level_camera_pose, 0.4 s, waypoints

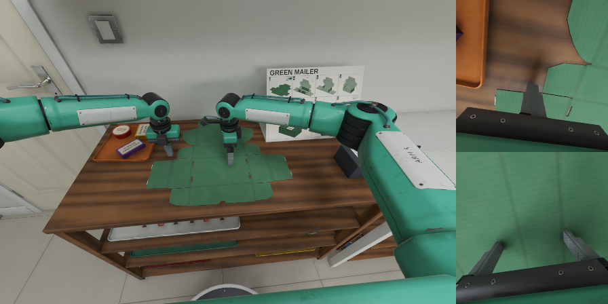R 4 512 517, 0 100 0, -8 0 100, 110. L -232 500 496, 0 100 0, 100 0 8, 0. Base. Head -5 45. Camera 527, 0 71 71, 100 0 0
R501628379500600500492500600110 L442625374500600500600500508000 B500500500 E500500

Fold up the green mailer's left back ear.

R501629379500600500492500600110 L443630375500600500600500508000
